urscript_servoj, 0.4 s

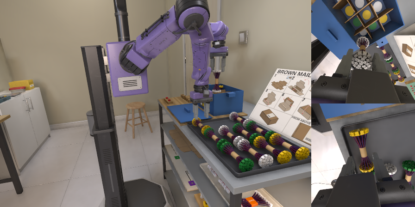R joints 138 46 22 133 -69 -57 -8, 366 -230 82, 0 0 -100, 100 -2 0, 44. L joints 125 -9 50 56 -5 -95 119, 550 -58 272, -2 -2 -100, 70 -71 0, 47. Torso joints 758. Base. Camera -6 -997 407, 18 94 -29, 97 -21 -7
servoj([2.4000, 0.8109, 0.3867, 2.3190, -1.1965, -0.9955, -0.1473]) # right
rq_move(136) # right
servoj([2.1742, -0.1614, 0.8720, 0.9735, -0.0856, -1.6637, 2.0847]) # left
rq_move(128) # left
set_torso([0.758])
set_base([0.000, 0.000, 0.0000])

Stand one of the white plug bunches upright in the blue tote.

servoj([2.1228, -0.1671, 0.8278, 1.0296, -0.1530, -1.5267, 2.0322]) # left
rq_move(158) # left
set_base([0.000, 0.000, 0.0002])
